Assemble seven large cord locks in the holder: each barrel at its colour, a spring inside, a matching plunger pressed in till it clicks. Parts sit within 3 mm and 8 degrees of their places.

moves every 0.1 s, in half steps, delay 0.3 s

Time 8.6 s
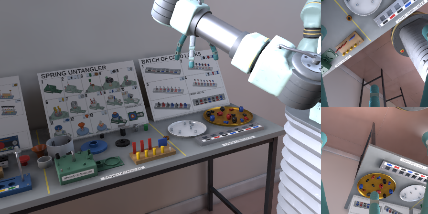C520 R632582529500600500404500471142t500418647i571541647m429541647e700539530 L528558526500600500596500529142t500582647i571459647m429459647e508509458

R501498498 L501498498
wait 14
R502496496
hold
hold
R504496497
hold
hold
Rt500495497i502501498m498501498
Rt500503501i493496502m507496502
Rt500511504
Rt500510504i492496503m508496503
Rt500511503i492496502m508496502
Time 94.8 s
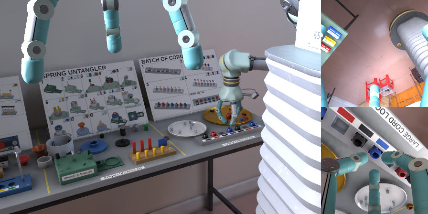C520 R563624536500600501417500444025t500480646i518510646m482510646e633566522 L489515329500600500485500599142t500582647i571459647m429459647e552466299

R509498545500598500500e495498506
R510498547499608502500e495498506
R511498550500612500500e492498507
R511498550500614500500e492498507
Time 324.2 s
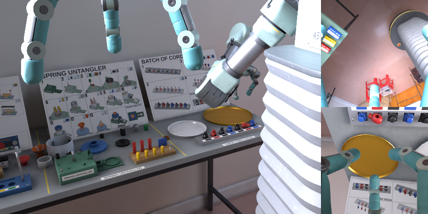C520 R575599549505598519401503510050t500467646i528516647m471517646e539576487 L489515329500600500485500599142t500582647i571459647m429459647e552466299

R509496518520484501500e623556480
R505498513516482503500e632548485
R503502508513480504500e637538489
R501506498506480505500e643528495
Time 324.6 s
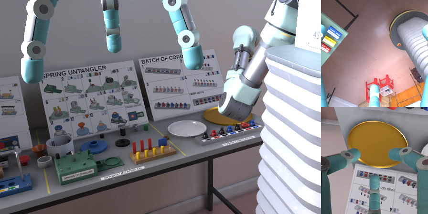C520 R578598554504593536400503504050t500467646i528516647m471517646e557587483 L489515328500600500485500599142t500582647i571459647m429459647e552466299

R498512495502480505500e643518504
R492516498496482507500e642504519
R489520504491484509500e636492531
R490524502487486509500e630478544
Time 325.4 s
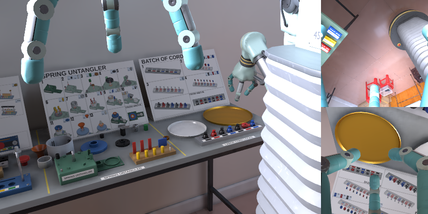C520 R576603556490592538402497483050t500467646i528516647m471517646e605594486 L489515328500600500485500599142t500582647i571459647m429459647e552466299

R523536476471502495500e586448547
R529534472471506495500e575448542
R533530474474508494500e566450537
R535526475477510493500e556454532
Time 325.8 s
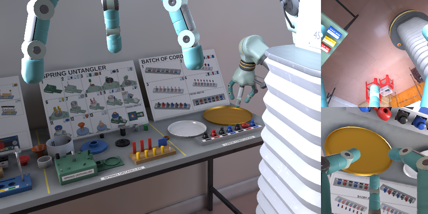C520 R576610552491597523402495483050t500467646i528516647m471517646e625586495 L489515329500600500485500599142t500582647i571459647m429459647e552466299

R534522477479510492500e544458528
R530518479484508492500e536464522
R526512484487506494500e527472518
R519508489491504496500e518480513
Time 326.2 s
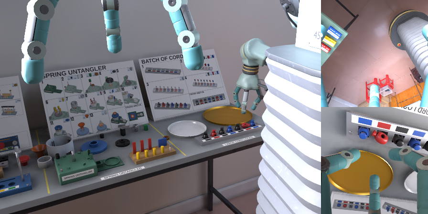C520 R582616547496600508401496488050t500467646i528516647m471517646e637578501 L489515329500600500485500599142t500582647i571459647m429459647e552466299

R512504493495504497500
R506500496
hold
hold
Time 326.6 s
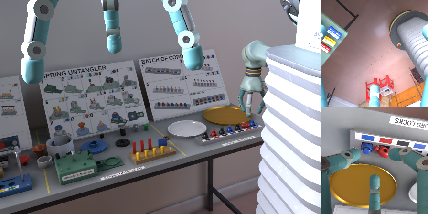C520 R586618544500600501400500492050t500467646i528516647m471517646e643572504 L489515329500600500485500599142t500582647i571459647m429459647e552466299

Rt500499500i495497500m505497500
Ri491495500m509495500
hold
hold
hold
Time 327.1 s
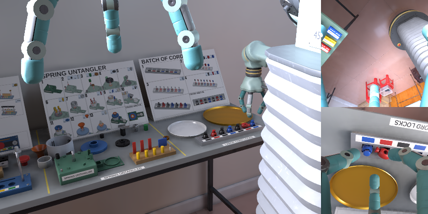C520 R586618544500600500400500493047t500467646i526515647m474515646e643571505 L489515329500600500485500599142t500582647i571459647m429459647e552466299

hold
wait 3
R503514499
R500530500
R500540500500498500500
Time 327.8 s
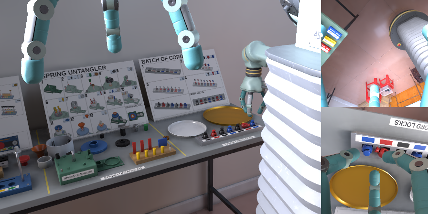C520 R586618544500600500400500493037t500466646i520511647m480512646e643571505 L489515329500600500485500599142t500582647i571459647m429459647e552466299

R500538500e476530472
R501536498e477528473
R501532498e478524476
R502528501e482518482
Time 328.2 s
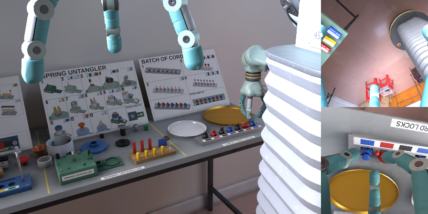C520 R586622544500600500400500493037t500466646i520511647m480512646e641574502 L489515329500600500485500599142t500582647i571459647m429459647e552466299

R502524501e486516484
R502518501
R502512501
R503506499
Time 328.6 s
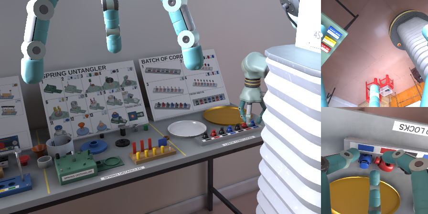C520 R586629544500600500400500492037t500466646i520511647m480512646e638579498 L489515329500600500485500599142t500582647i571459647m429459647e552466299

hold
hold
hold
R502500501i499499500m501499500
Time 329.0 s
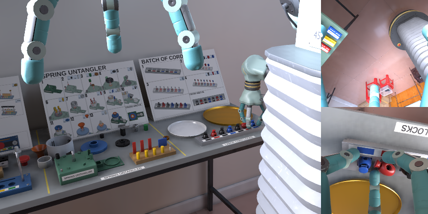C520 R586631544500600500400500492037t500466646i519511646m480512646e637580496 L489515328500600500485500599142t500582647i571459647m429459647e552466299

hold
hold
hold
hold
Ri500500501
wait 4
R502498501
hold
hold
hold
Ri498499500m501499500
hold
Rm502499500
hold
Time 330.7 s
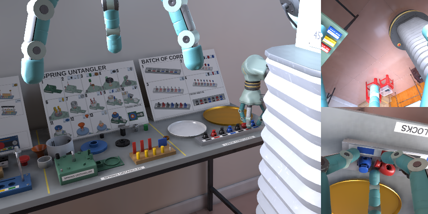C520 R586631544500600500400500492035t500466646i518510647m481511646e637580496 L489515329500600500485500599142t500582647i571459647m429459647e552466299

hold
Rm502499500
Ri499500500
hold
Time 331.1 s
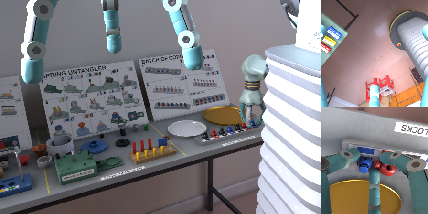C520 R586631544500600500400500492032t500466646i516509647m483510646e637580496 L489515328500600500485500599142t500582647i571459647m429459647e552466299

hold
Ri499499500m502499500
Ri498499500
hold
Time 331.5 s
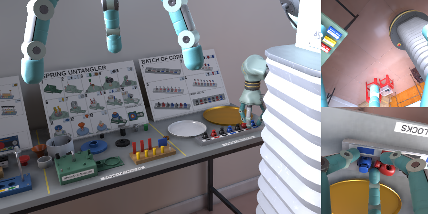C520 R586631544500600500400500492031t500466646i516509647m484509646e637580496 L489515328500600500485500599142t500582647i571459647m429459647e552466299

Rm502500500
hold
Ri499500500
hold
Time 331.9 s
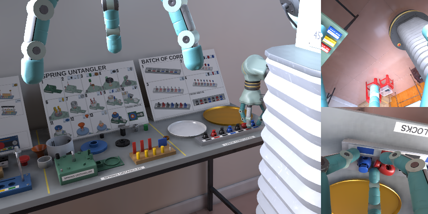C520 R586631544500600500400500492030t500466646i516509647m484509647e637580496 L489515328500600500485500599142t500582647i571459647m429459647e552466299

Rm502500500
hold
hold
R503500499
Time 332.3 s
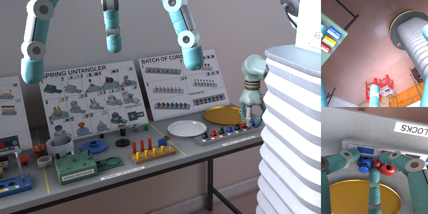C520 R586631544500600500400500492030t500466646i516509647m485509647e637580496 L489515328500600500485500599142t500582647i571459647m429459647e552466299

hold
hold
Rm502500499
hold
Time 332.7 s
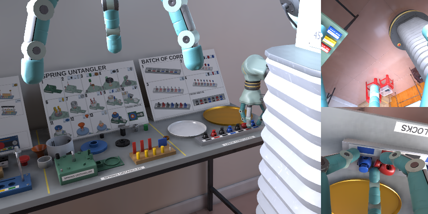C520 R586631544500600500400500492030t500466646i516509647m485509647e637580496 L489515328500600500485500599142t500582647i571459647m429459647e552466299

hold
Ri497498500m503499500
hold
R502498501i498499500
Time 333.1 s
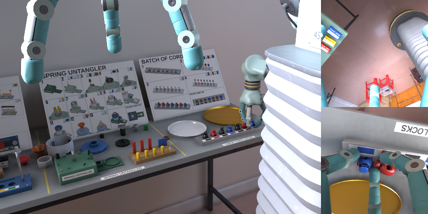C520 R586631544500600500400500492030t500466646i516509647m485509647e637580496 L489515328500600500485500599142t500582647i571459647m429459647e552466299

hold
hold
Ri498499500
hold
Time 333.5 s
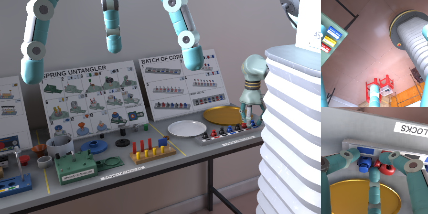C520 R586631544500600500400500492030t500466646i515509648m485508648e637580496 L489515328500600500485500599142t500582647i571459647m429459647e552466299

hold
hold
hold
R502498501
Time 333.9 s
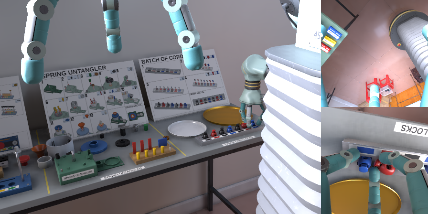C520 R586631544500600500400500492029t500466646i515508648m485508648e637580496 L489515328500600500485500599142t500582647i571459647m429459647e552466299

hold
R502496501
R503492499
R503490499
R502488501i498499500
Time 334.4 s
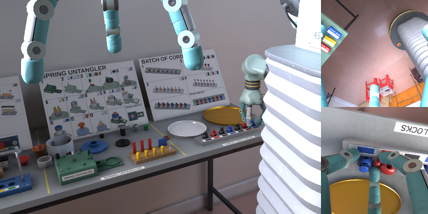C520 R586631544500600500400500492029t500466646i515508649m486508648e637580497 L489515328500600500485500599142t500582647i571459647m429459647e552466299

R500486500
hold
hold
hold
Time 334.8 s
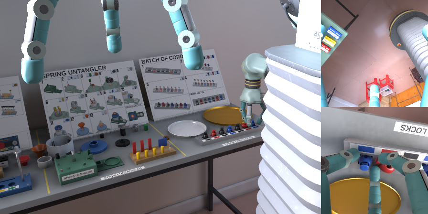C520 R586629544500600500400500492027t500466646i514507648m487508647e638579497 L489515329500600500485500599142t500582647i571459647m429459647e552466299

hold
Ri502502500m497501500
hold
Ri502502500
Ri503501500m497501500
Ri503501500
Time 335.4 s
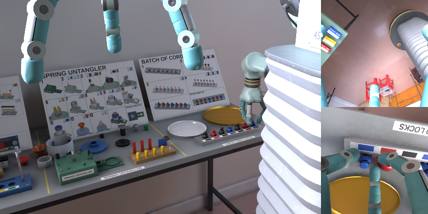C520 R586629544500600500400500492027t500466646i513507648m487508647e638579498 L489515329500600500485500599142t500582647i571459647m429459647e552466299

Rm499501499
Ri502501499
Ri501501499
Ri500500499
Ri499500499
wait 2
